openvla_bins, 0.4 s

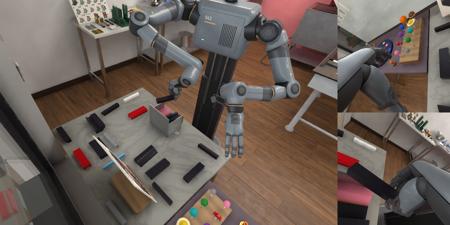R 30 -94 1094, -6 72 69, -41 -65 64, 19, tips 17 28 123, 25 64 124, 6 63 124, -14 43 56. L 259 127 831, 9 76 64, 15 -65 75, 96, tips 17 28 115, 31 -121 114, 6 -122 115, -20 -122 112. Base. Camera 854, 6 -72 -69

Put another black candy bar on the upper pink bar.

121 143 157 130 89 90 12 128 128 128 128 128 128 128 128 128 128 128 128 128 128 128 128 128 128 255 128 128 128 128 128 128 128 128 128 128 128 128 128 128 128
